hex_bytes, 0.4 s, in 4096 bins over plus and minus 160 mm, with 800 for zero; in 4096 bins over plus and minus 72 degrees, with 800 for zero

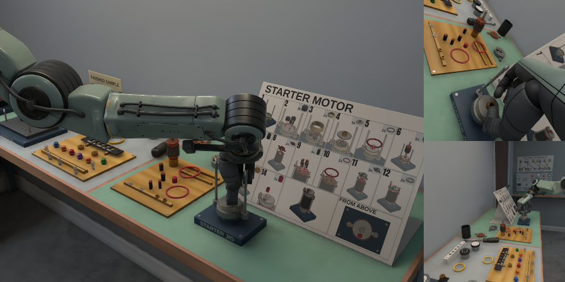R 38 508 803, 0 100 0, 3 0 100, 9, tips 22 36 129, 24 76 131, 8 52 89, -13 48 79. Base. Camera 580, 0 42 91, 100 1 0

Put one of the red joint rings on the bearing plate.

86088B5618017FD86FEBC800800800800800800800800800800800800800800800
